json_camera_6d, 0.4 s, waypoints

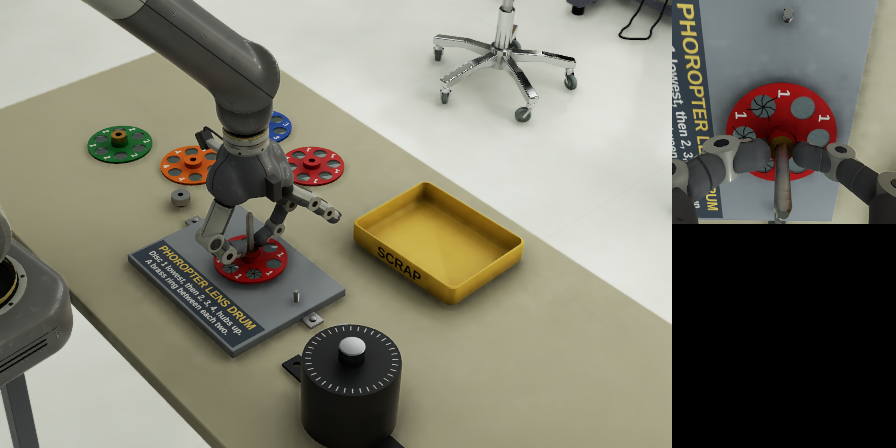R -118 32 1563, -1 77 63, 76 -40 51, 16, tips 0 -23 158, 30 120 161, 0 17 160, -30 124 157. Camera 1043, 3 -78 -62
{"arm": {"position": [-0.118, 0.032, 1.563], "rotation": [-0.648, -0.487, 0.585, 0.761, -0.404, 0.508], "gripper": 0.016, "thumb": [0.000, -0.023, 0.158], "index": [0.030, 0.120, 0.161], "middle": [0.000, 0.017, 0.160], "ring": [-0.030, 0.124, 0.157]}}

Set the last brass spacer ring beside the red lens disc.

{"arm": {"position": [-0.118, 0.013, 1.548], "rotation": [-0.648, -0.487, 0.585, 0.761, -0.404, 0.508], "gripper": 0.001, "thumb": [0.000, -0.013, 0.154], "index": [0.030, 0.110, 0.169], "middle": [0.000, 0.003, 0.153], "ring": [-0.030, 0.111, 0.168]}}
